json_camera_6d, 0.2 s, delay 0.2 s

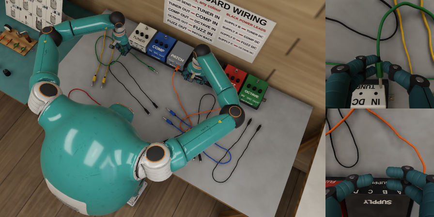R 153 -136 1329, -3 40 92, -91 -40 14, 19, tips 0 -19 129, 12 18 130, -12 18 131. L -216 -307 1439, -4 41 91, -84 -51 19, 7, tips 0 12 144, 12 -12 146, -12 -13 146. Base. Camera 2087, 4 -40 -91
{"right": {"position": [0.153, -0.136, 1.329], "rotation": [-0.419, 0.825, -0.378, -0.907, -0.397, 0.140], "gripper": 0.019, "thumb": [0.000, -0.019, 0.129], "index": [0.012, 0.018, 0.130], "middle": [-0.012, 0.018, 0.131]}, "left": {"position": [-0.216, -0.307, 1.439], "rotation": [-0.538, 0.761, -0.363, -0.842, -0.507, 0.187], "gripper": 0.007, "thumb": [0.000, 0.012, 0.144], "index": [0.012, -0.012, 0.146], "middle": [-0.012, -0.013, 0.146]}, "base": [0.000, 0.000, 0.000]}

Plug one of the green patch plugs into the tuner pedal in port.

{"right": {"position": [0.153, -0.136, 1.328], "rotation": [-0.419, 0.826, -0.378, -0.907, -0.397, 0.140], "gripper": 0.020, "thumb": [0.000, -0.018, 0.130], "index": [0.012, 0.018, 0.130], "middle": [-0.012, 0.018, 0.130]}, "left": {"position": [-0.209, -0.310, 1.444], "rotation": [-0.562, 0.746, -0.356, -0.825, -0.532, 0.188], "gripper": 0.000, "thumb": [0.000, 0.000, 0.138], "index": [0.012, -0.002, 0.142], "middle": [-0.012, -0.002, 0.142]}, "base": [0.000, 0.000, 0.000]}
